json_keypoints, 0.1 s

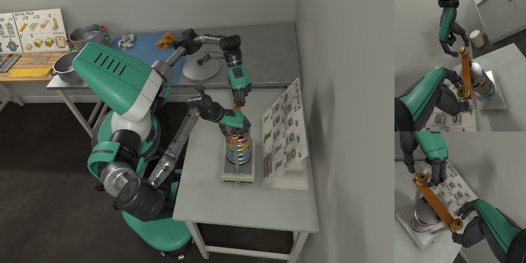R 493 -27 329, -1 -1 -100, 93 38 -1, 43, tips 14 18 124, 24 77 125, 6 75 125, -10 40 61, -22 40 56. L 490 147 325, 0 -1 -100, -38 92 -1, 42, tips 16 -19 124, 24 -76 125, 6 -76 125, -10 -41 61, -22 -40 55. Base. Camera 593 -654 1113, -23 60 -76, 97 17 -16
{"right": {"points": [493.9, -25.9, 449.1, 463.8, -38.4, 329.5, 521.7, -14.9, 328.8], "thumb": [14.1, 18.5, 124.0], "index": [23.8, 76.6, 125.3], "middle": [5.6, 75.5, 125.4], "ring": [-9.8, 40.3, 61.1], "little": [-21.7, 39.6, 56.0]}, "left": {"points": [489.5, 147.5, 445.3, 478.2, 175.7, 325.1, 502.0, 118.0, 325.5], "thumb": [16.4, -18.7, 124.1], "index": [23.9, -76.0, 125.1], "middle": [6.4, -76.2, 124.6], "ring": [-10.3, -41.2, 60.7], "little": [-21.7, -40.1, 55.4]}, "base": [0.0, 0.0, 0.000]}

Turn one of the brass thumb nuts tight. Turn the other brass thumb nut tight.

{"right": {"points": [494.1, -25.9, 449.9, 464.2, -38.3, 330.3, 521.6, -15.0, 329.6], "thumb": [15.0, 18.5, 124.0], "index": [24.1, 76.2, 125.6], "middle": [6.0, 75.3, 125.4], "ring": [-9.8, 40.3, 63.1], "little": [-21.2, 39.1, 58.0]}, "left": {"points": [489.9, 147.7, 446.0, 478.5, 175.8, 325.8, 502.3, 118.3, 326.2], "thumb": [15.4, -18.7, 124.2], "index": [23.6, -75.9, 125.0], "middle": [6.5, -75.6, 125.1], "ring": [-10.3, -40.5, 64.9], "little": [-21.1, -39.1, 58.7]}, "base": [0.1, 0.1, 0.000]}
